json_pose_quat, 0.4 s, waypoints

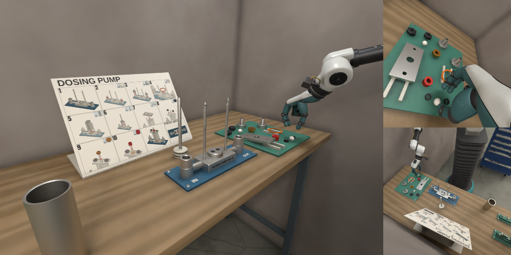R 385 -530 899, 0 1 -100, 79 -61 0, 30, tips 15 24 124, 24 69 125, 6 69 125, -10 40 66, -22 39 60. Base. Camera 401 275 1133, 44 -84 -33, -89 -46 -1
{"arm": {"position": [0.385, -0.530, 0.899], "rotation": [0.003, -0.898, -0.441, 0.000], "gripper": 0.030, "thumb": [0.015, 0.024, 0.124], "index": [0.024, 0.069, 0.125], "middle": [0.006, 0.069, 0.125], "ring": [-0.010, 0.040, 0.066], "little": [-0.022, 0.039, 0.060]}, "base": [0.000, 0.000, 0.000]}

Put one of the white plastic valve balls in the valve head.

{"arm": {"position": [0.380, -0.539, 0.890], "rotation": [0.001, -0.899, -0.438, 0.001], "index": [0.024, 0.070, 0.125], "ring": [-0.010, 0.041, 0.066]}}
